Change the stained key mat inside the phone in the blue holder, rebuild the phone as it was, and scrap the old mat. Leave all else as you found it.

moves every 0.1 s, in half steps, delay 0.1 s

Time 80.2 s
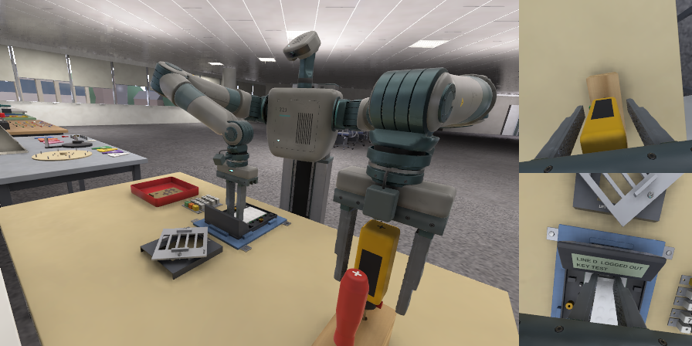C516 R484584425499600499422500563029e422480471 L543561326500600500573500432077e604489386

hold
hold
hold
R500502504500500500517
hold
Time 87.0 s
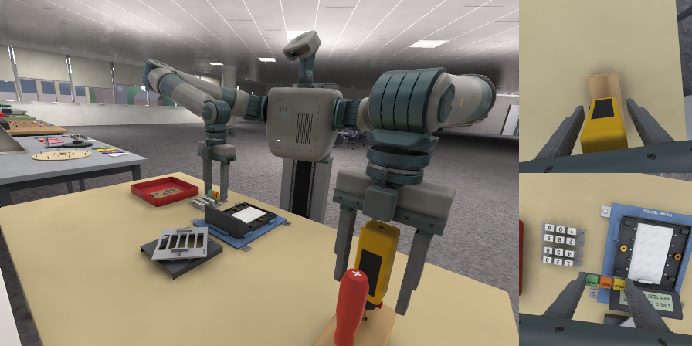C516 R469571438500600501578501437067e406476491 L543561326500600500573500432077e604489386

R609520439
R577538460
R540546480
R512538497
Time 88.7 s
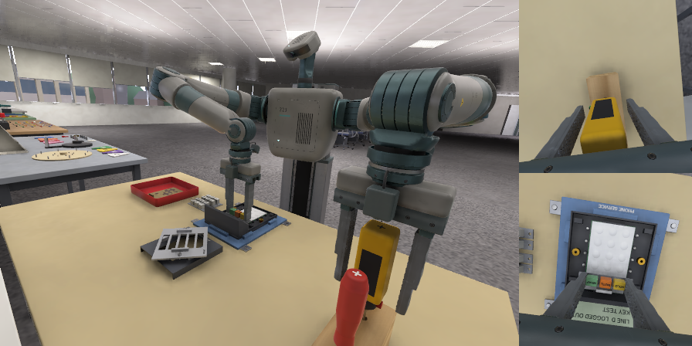C516 R487582428500600500577500436067e421484471 L543561326500600500573500432077e604489386

hold
hold
R502500504500500500515
hold
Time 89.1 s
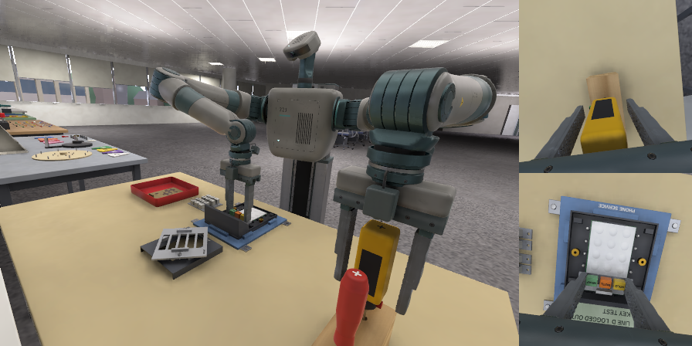C516 R487583428500600500577500436067e421484471 L543561326500600500573500432077e604489386

hold
R500498502
R500494502
R500476502e502482502
R496456504
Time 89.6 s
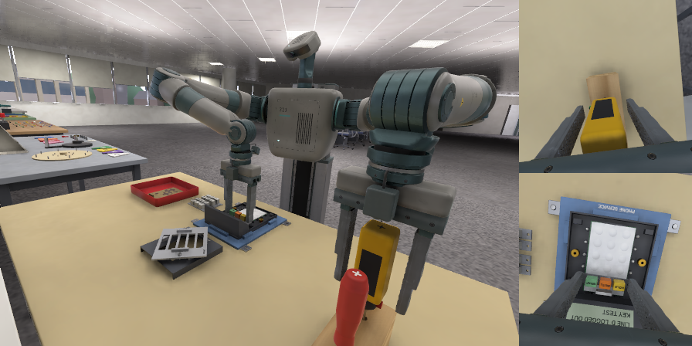C516 R487583428500600500577500436082e421484471 L543561326500600500573500432077e604489386

R482440516
R464438532
R440456554
R418478570
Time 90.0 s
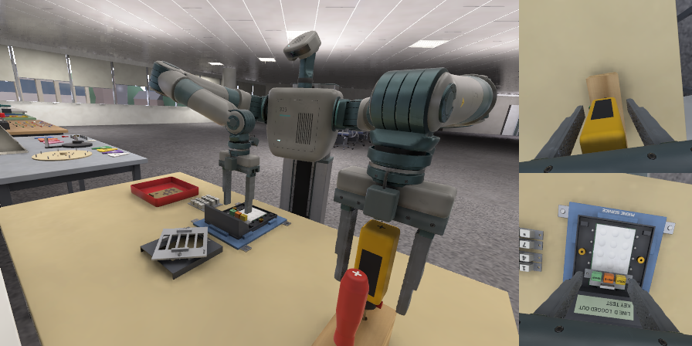C516 R485575430500600500577500436082e419478475 L543561326500600500573500432077e604489386

R405498580e423498594
R403506582e425502600
R403512582e428508605
R405514582e432518607
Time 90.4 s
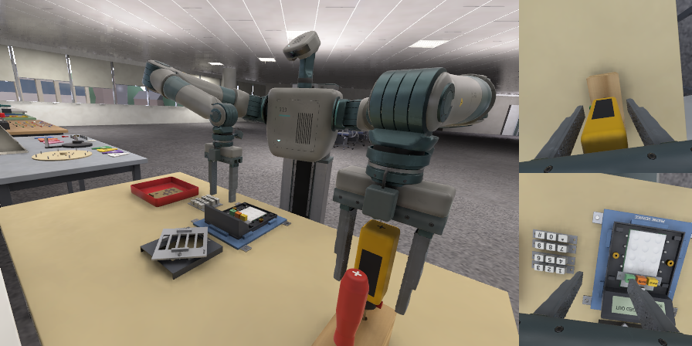C516 R470573442500600499577500436082e406476490 L543561326500600500573500432077e604489386

R405518582e438524610
R411522577e446526605
R431530561e461526580
R455532539e477524548
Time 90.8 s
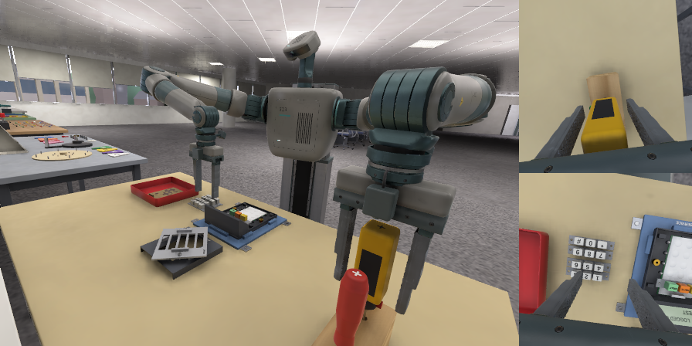C516 R454576456500600500577499436082e395479510 L543560326500600500573500432077e604489386

R480524520e492516515
R493512507
hold
hold
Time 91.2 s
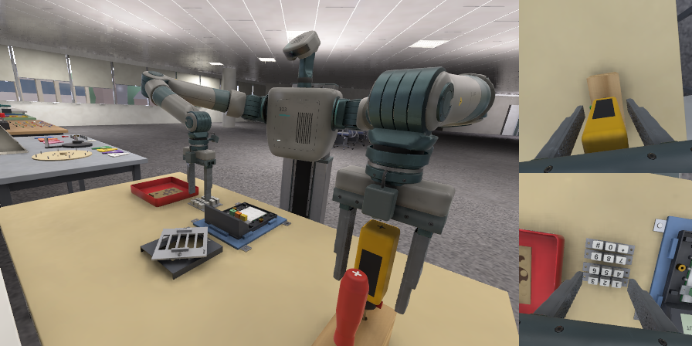C516 R448580461500600500577500436082e392482516 L543561326500600500573500432077e604489386

hold
R502516502
R500534500
R500544500
